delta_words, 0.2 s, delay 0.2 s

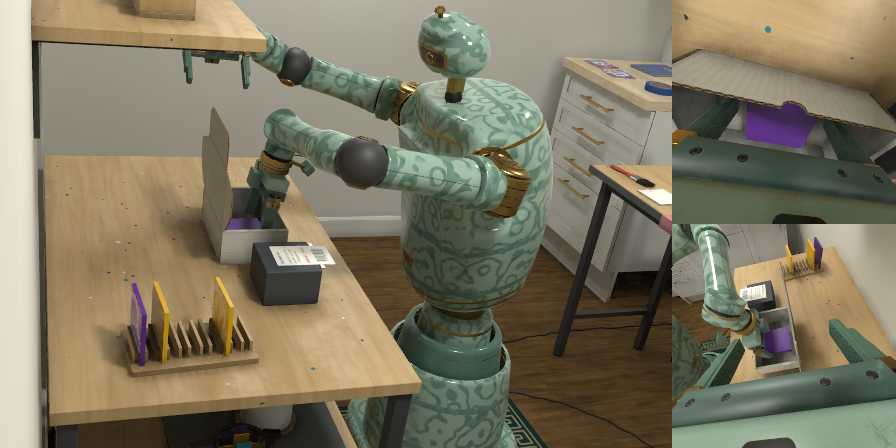R -182 515 1734, 21 58 -79, -95 -5 -29, 110. L -65 783 1630, -19 98 -7, 33 -1 -94, 110. Base. Camera 828, 6 43 90, 99 -13 0

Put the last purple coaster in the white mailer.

R right 0 L right 13 up 75 near 24 tipaway 2 ccw 10 tipleft 3 B500500500
